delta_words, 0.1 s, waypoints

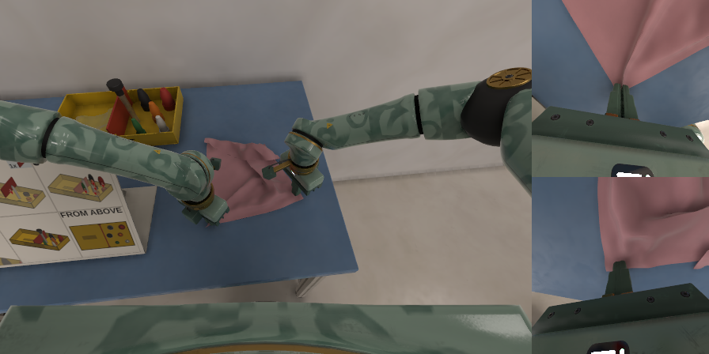R 85 580 330, 0 100 -1, -57 1 82, 0. L -141 575 243, 0 100 1, 85 0 -52, 2. Base. Head 0 57. Camera 594, 0 84 54, 100 0 0

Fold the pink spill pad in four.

R down 4 tipaway 0 L right 0 tipaway 0 close 1 B500500500 E502499
